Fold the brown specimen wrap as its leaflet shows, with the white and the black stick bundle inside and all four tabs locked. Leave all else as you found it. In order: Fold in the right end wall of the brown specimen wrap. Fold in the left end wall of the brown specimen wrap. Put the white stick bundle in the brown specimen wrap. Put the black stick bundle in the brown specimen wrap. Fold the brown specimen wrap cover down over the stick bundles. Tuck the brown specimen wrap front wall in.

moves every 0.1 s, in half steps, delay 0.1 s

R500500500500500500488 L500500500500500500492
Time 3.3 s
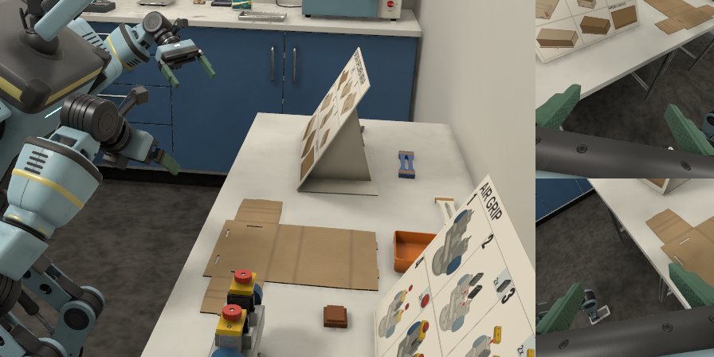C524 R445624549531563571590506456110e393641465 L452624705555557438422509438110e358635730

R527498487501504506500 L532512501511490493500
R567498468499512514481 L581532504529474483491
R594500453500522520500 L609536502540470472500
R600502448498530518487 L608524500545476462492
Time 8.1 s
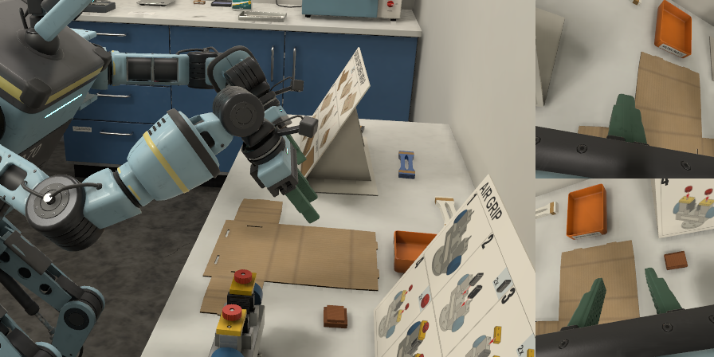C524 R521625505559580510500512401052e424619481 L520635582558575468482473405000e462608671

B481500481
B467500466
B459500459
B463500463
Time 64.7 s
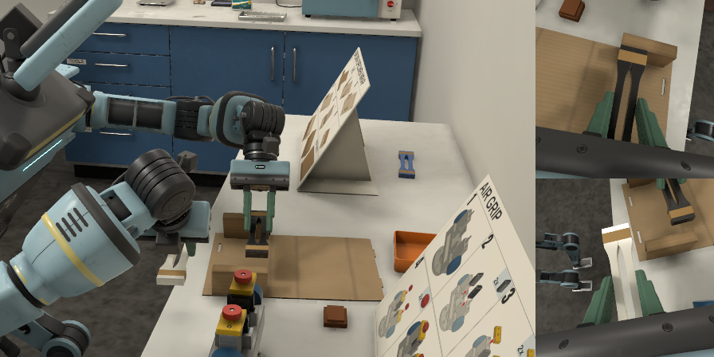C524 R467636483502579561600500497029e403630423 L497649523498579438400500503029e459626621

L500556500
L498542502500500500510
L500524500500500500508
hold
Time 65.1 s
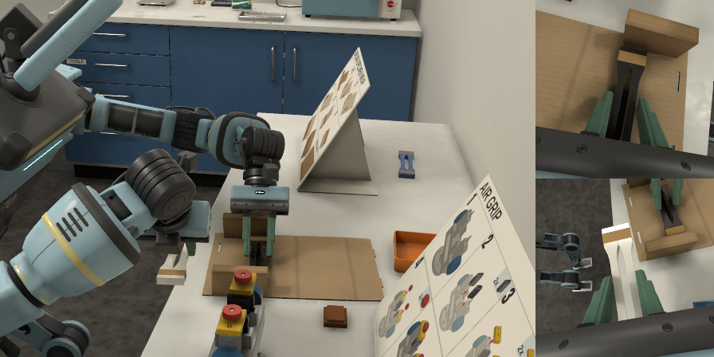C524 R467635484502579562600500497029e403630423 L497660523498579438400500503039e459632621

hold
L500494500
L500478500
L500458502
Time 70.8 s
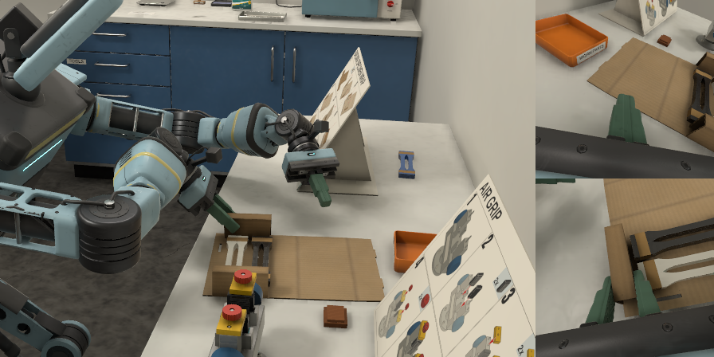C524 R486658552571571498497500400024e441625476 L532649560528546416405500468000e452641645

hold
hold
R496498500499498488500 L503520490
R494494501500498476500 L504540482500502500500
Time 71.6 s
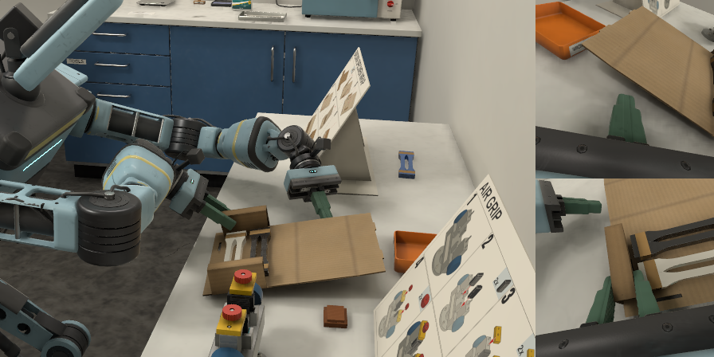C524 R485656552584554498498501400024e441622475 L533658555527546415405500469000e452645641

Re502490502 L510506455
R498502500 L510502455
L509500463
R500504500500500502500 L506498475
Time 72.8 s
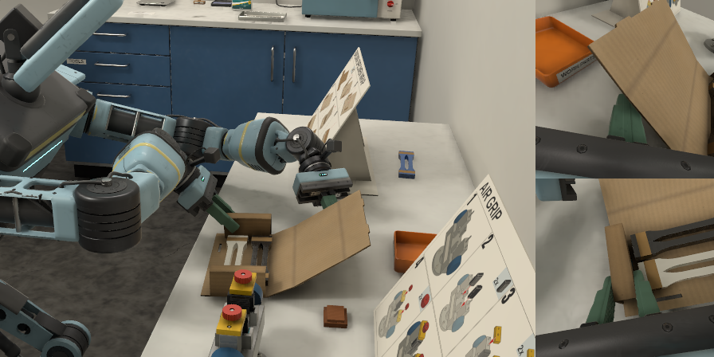C524 R486658552572569497496500400024e441617476 L538652543528545415405500469000e456640628

L460424502500502502500
L452434502502506504518
R500514502500496504500 L442444501505506506500
L434452502505506506515e494474541
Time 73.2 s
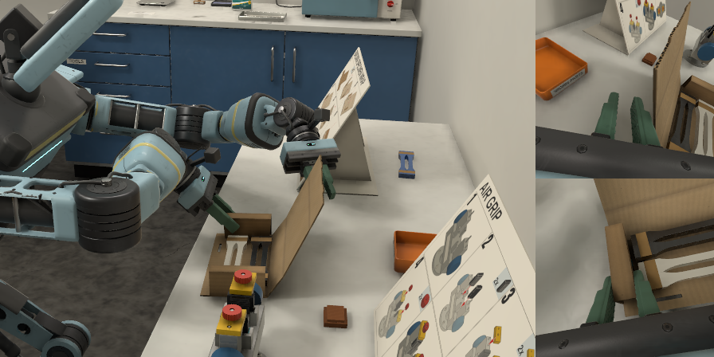C524 R486658552572570497496500400024e441617476 L528636544525547415404499471018e457635635

L438462504503508506500
L442476503505512508517
L444492501507512509500
L448498501507512507522
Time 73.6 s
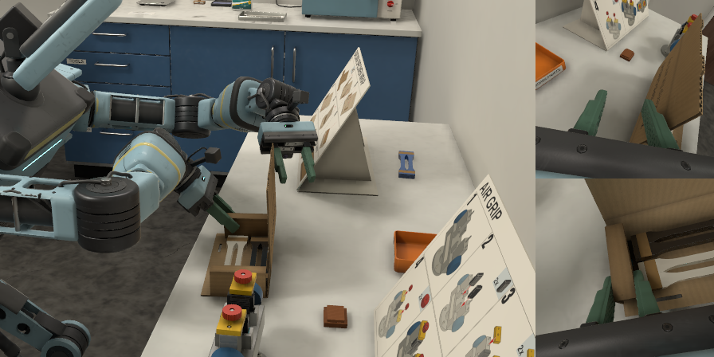C524 R486658552571570498497500400024e441616476 L514629545517551416403496478049e455631642

L457508496507512507500
L467514493507514509526
L475522490507514509500
L481526488505514510500
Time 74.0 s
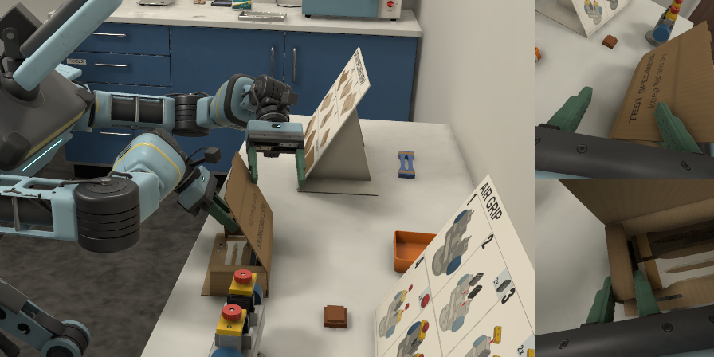C524 R486658552572570498497500400024e441616475 L506631544506556418401491486088e455630643

L481526488505510506500
L481526490
R500510502 L481528494
R500506502500498502516 L483528494
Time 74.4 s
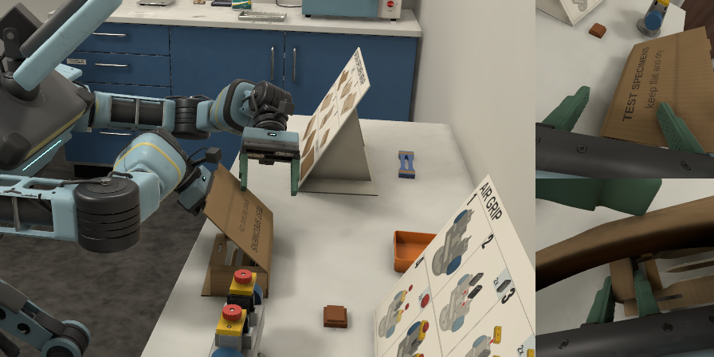C524 R486658552571570498497500400024e441616475 L501636543500558419401488492088e455632642

L491520495
hold
L502506500500498500500
R492498501
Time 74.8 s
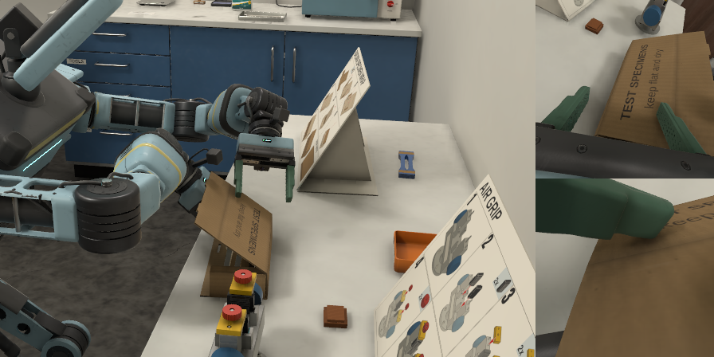C524 R486659552570571498497500400040e441617476 L499638542499558419401488492089e454634643

R452496501499498510500
R411492498500498522513
R408484479501500528500
R422478457501500528519 L500508498
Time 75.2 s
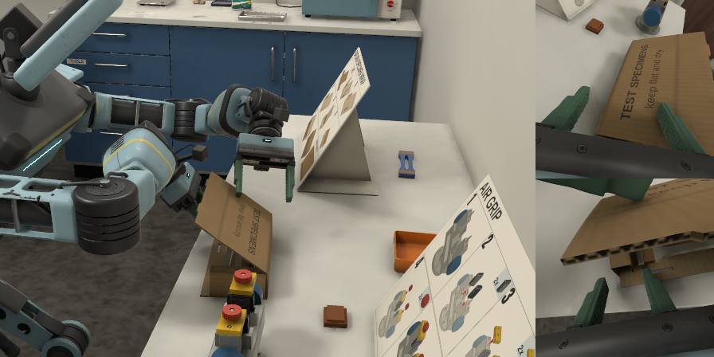C524 R474658551563578499498500400052e441616475 L499638542500558418401487492089e454634643

R433474450501500528500e486480453 L494520499
R441470451501500530509e484468453 L488532499
R462462463501500534500e487468465 L488540501
R490456475502500540500e490466483 L492544501
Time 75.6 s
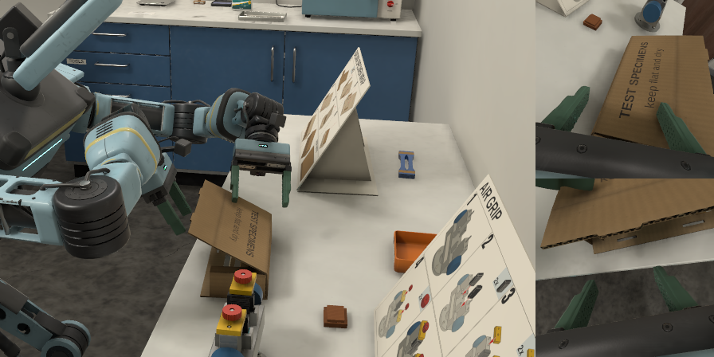C524 R460652541545589499498500400073e438612465 L497642542500558418401487491089e453635644

R523470486502500540500e496474498 L498542502
R546488494501500536500 L500538502
R534500497500500522500 L500532500
R512500499501500508503 L502520500
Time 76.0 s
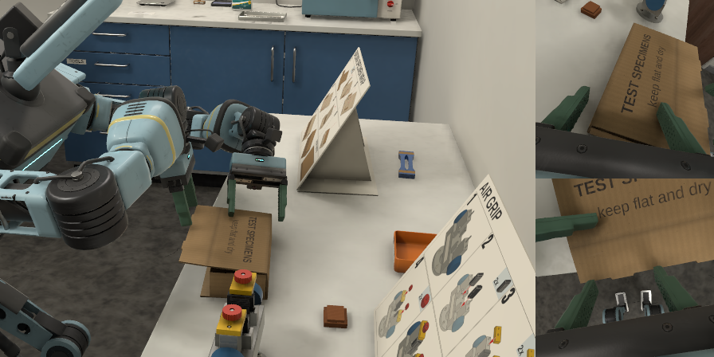C524 R465647538519598500498500400073e437608464 L496649542500558418401487491089e452639646

R500500500
hold
L504506502
hold
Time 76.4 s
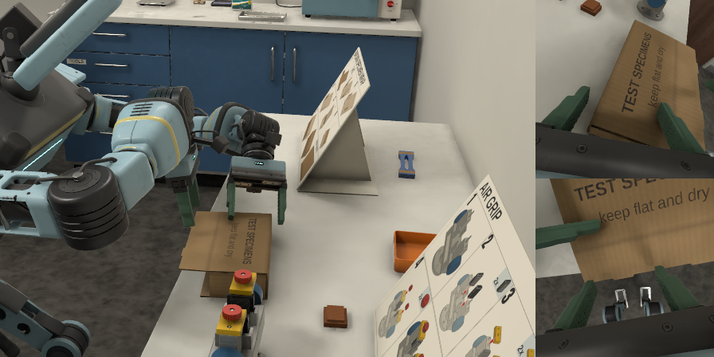C524 R466647538517599500498501400076e437608464 L496650542500558418401487491089e451640646

hold
hold
R502520496500502500500 L498506500502500500488
R503540492 L494506501
R503544494498502500500
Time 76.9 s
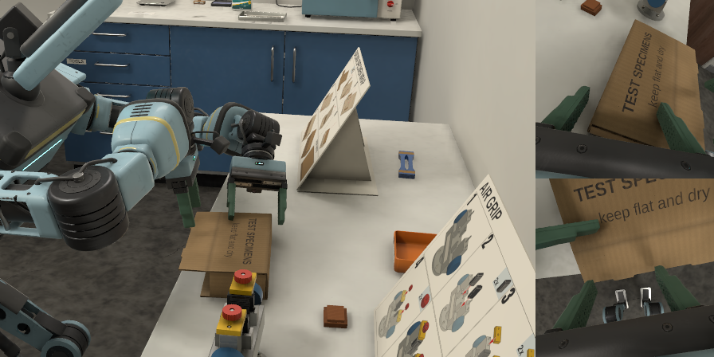C524 R466648538517598500497501400076e437609464 L496650542499558418401487492083e451640646

R504538498
R506534499500500500500
R508536499
R508538499
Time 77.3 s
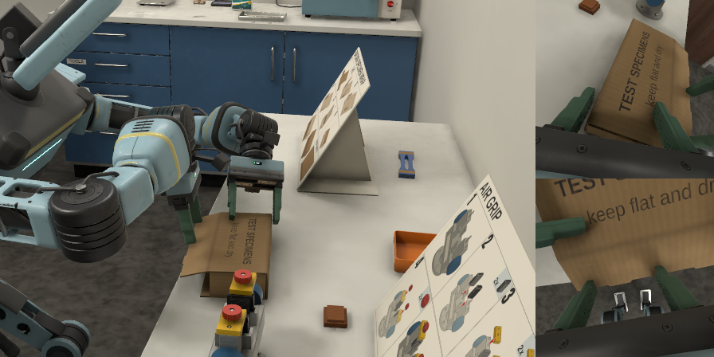C524 R467656537518598499497500400076e437613463 L495650542499558418401487492077e451640646

R508538499
R508534499
R508530499
R510520499 L502506500500500504500
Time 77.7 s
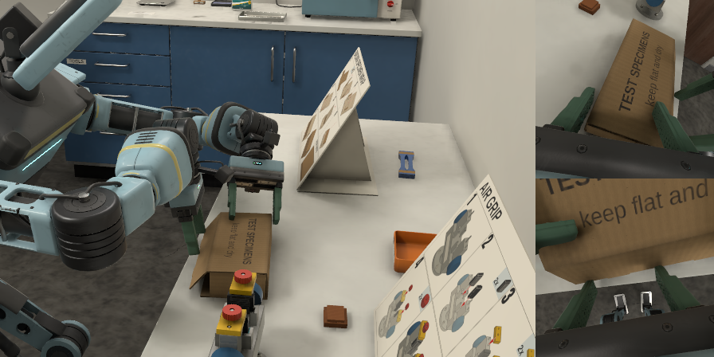C524 R468662537518598499497500400076e437617463 L495650542499558418401487492077e451640647

R512508499 L502504500501500510500
R516500499 L502500500501500516500
R518498498 L502500500502500518500
hold
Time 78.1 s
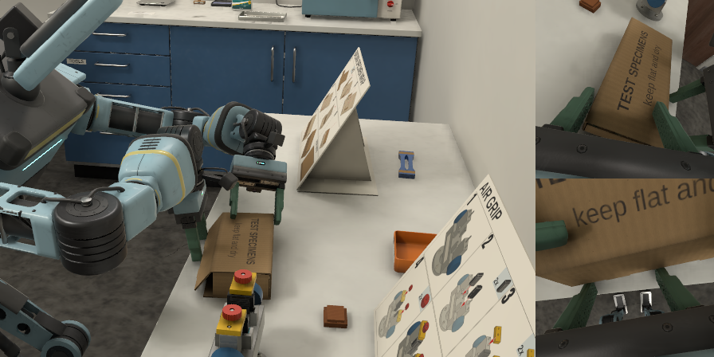C524 R470664537517599500498500400076e437618463 L496650542496558419402481491078e452640645

hold
hold
R514496499
R522496498
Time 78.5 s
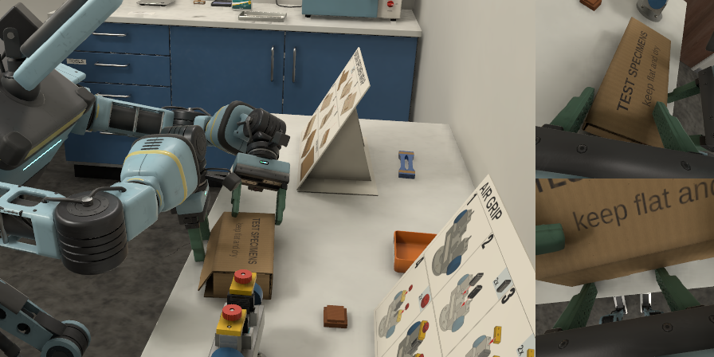C524 R471664537516599500498500400076e438618464 L496650542494558419403477491078e452640644

R524496498 L494504499500500498500
R520496498 L494506499499502492500
R514496501 L494508501501502488500
R512494501 L494512501501500488500
